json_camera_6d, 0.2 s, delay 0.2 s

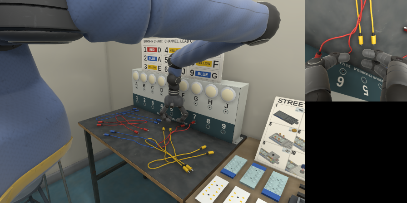R 127 117 1065, 5 90 44, -95 -9 29, 30, tips 0 -27 159, 15 26 160, -15 25 160. Base. Camera 511, -1 -94 -33
{"arm": {"position": [0.127, 0.117, 1.065], "rotation": [-0.294, 0.430, -0.853, -0.954, -0.086, 0.286], "gripper": 0.030, "thumb": [0.000, -0.027, 0.159], "index": [0.015, 0.026, 0.160], "middle": [-0.015, 0.025, 0.160]}, "base": [0.000, 0.000, 0.000]}

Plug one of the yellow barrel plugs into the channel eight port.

{"arm": {"position": [0.125, 0.116, 1.063], "rotation": [-0.303, 0.426, -0.852, -0.952, -0.089, 0.294], "gripper": 0.030, "thumb": [0.000, -0.027, 0.159], "index": [0.015, 0.025, 0.160], "middle": [-0.015, 0.025, 0.160]}, "base": [0.000, 0.000, 0.000]}
